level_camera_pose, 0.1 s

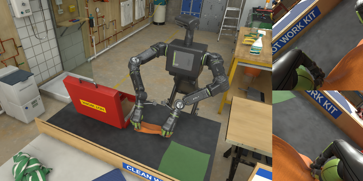R 26 968 980, 3 100 -1, -35 0 -94, 0, tips 14 35 125, 23 47 124, 8 50 126, -10 41 57, -22 41 51. L 193 951 902, -6 100 4, 58 1 81, 0, tips 13 -37 123, 23 -48 125, 6 -51 123, -10 -43 56, -22 -42 51. Base. Camera 996, 0 56 83, 100 -1 0
R506742495503600499465500406000t500500500i500500500m500500500r500500500l500500500 L548738476494600504558501581000t500500500i500500500m500500500r500500500l500500500 B500500500

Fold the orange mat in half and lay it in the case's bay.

R507740495t502524491i498493497m497491495r500502499 Lt504485495i497510496m500504498l501501500
